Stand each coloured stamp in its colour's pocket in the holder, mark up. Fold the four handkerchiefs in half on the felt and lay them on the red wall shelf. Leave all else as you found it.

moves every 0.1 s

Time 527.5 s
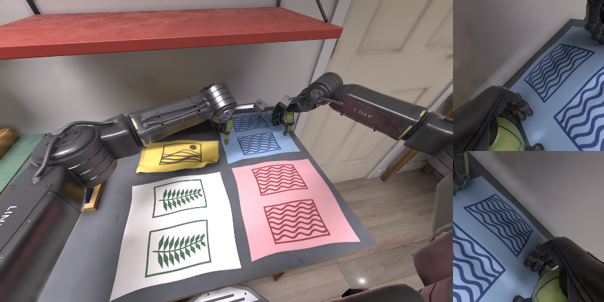C544 R552602384500600501463499593046t515516624i521577625m504577625r487575622l472577610e608556302 L498603373500600500503500400045t515483625i521424625m504423625r488425622l472423609e438556302 E488545

Rt503532491i499483496m500491498r500498500l500498500 Lt502470491i500515497m500509498r500503500l500503500
Rt502527491i499482496m500491498r500496500l500496500 L500502498t502475492i500514497m500510498r500504500l500504500
Rt501514496m500491499r500494500l500494500 L500502497t501487496i500513497m500508499r500506500l500506500
Rt499498503i500498501m500493500r500493500l501493500 Lt500502502i500505499r500506500l500506500
R500502497t498481508i501508503m500503502r500496500l501496500 L499501497t498523508i500493503m500499503r500501500l501500500
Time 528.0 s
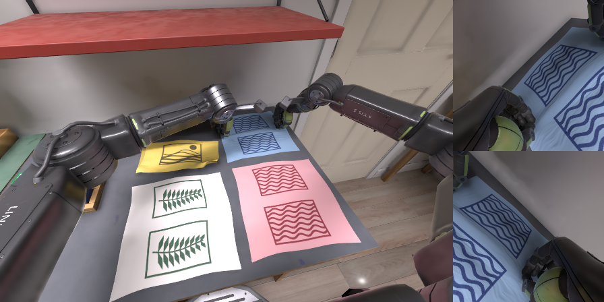C545 R551602383500600501462499593001t517547617i520559622m504567623r487567622l472569610e609556301 L498603373500600500504500400001t517453617i521440622m504434623r488433622l472432609e438556302 E488545

R500503498t498487505i501505502m500502501r500496500l500497500 Lt498517507i500493503m500497502r500503500l500503500
Rt499486504i501505502m500499502r500501500l500501500 L499502498t499505502i500497501m500499501
Rt499494502i500501501r500499500l500499500 L499504499t499502502i500500501m500504501
R500504499i500501501m500497501 Lt499503501i500501501m500504501
Rt500500501i500501500m500501500r500497500l500497500
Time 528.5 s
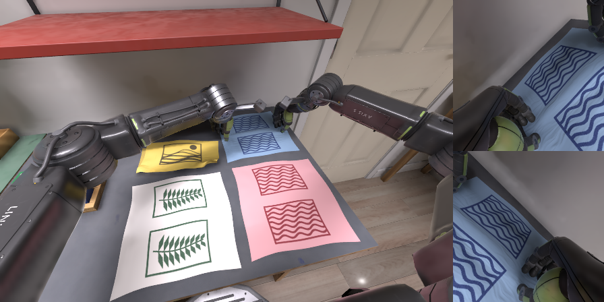C544 R551602384500600502462498593017t515532623i521564625m504566625r487564622l473566610e609556302 L498603373500600500503500400018t516468624i521436625m504433625r488436622l472434609e438556302 E488545

Rt501509498i500496499m500498499r500497500l500497500 L499504498t500494498i500503499m500502499r500503500l500503500
Rt501515495i500492498m500496499 L499503498t501486496i500505498m500503498
Ri500493498m500496499 Lr500503500
R500503499t502518493i500492498m500494499r500499500l500499500 Lt501486495i500507498m500505499
Rm500495499r500499500l500499500 Lt501488495i500508497m500504499
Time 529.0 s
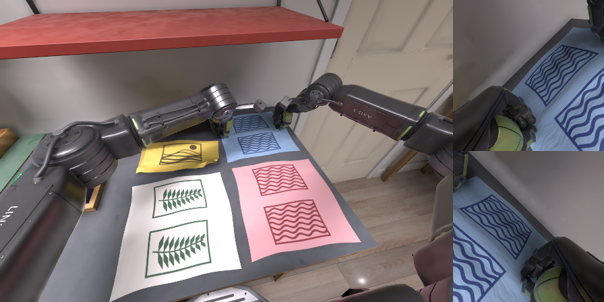C545 R551602384500600501462499593000t516545620i521557623m504564623r487561622l472563610e608556301 L498603373500600500504500400003t516456621i521440624m504436624r488439622l472437609e438556302 E488545

R500498498500500500500t499486505i500504502m500504502r500501500l500501500 L500498498500500500500t498513505i500495502m500501502r500499500l500499500
Rt499492504i500501501m500500501r500498500l500498500 Lt499510504i500498501m500498501r500501500l500501500
R499499499t501503500i499496499m500498500 Lt500500501i500503499m500501500r500502500l500502500
Rt502517493i499491497m500495499r500497500l500497500 L499499499t502483493i499511497m500504498r500503500l500503500
Rt502516493i499491497m500494498r500498500l500498500
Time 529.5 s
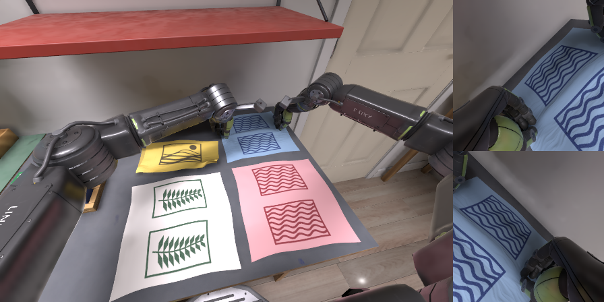C545 R551602384500600501462499593001t516544621i521556624m504563624r487559622l472561610e608556301 L498603373500600500504500400003t516457622i521441624m504438624r488441622l472438609e438556302 E488545

Rt499486504i500505502m500499501r500501500l500500499 Lt499513503i500496502m500500501r500499500l501500500
Rm500501502r500503500l500503500 Lr500496500l501497500
Ri501506502l500504500 L499499499t500514504i501496501
Rt500496501i501503501m500501501r500499500l500501500 Lt500504502i500498501r500501500l500499500
R500499499t500503500i500499500m500499500r500495500l500495500 L499498500t500495499i500501500r500505500l500505500
